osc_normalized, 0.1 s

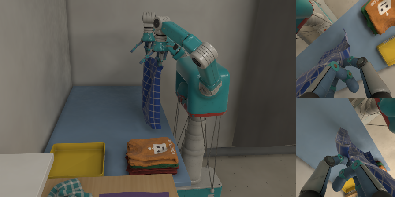R 366 -18 422, 1 0 -100, -11 99 0, 0, tips 0 -3 120, -17 0 79, 0 9 123, -98 0 106. L 339 252 423, 0 0 -100, -11 99 0, 0, tips 0 3 119, -17 0 79, 0 -9 123, -98 0 106. Base. Camera 592 1574 786, -14 -91 -38, -99 13 4

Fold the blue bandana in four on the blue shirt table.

[-0.062, -0.027, -0.001, 0.001, -0.001, 0.030, 1.00, 0.000, 0.000, 0.000, 0.000, 0.000, 0.000, 0.000, 0.000, 0.000, 0.000, 0.000, 0.000, -0.092, -0.007, -0.002, 0.007, 0.002, 0.031, 1.00, 0.000, 0.000, 0.000, 0.000, 0.000, 0.000, 0.000, 0.000, 0.000, 0.000, 0.000, 0.000, 0.000, 0.000, 0.000]
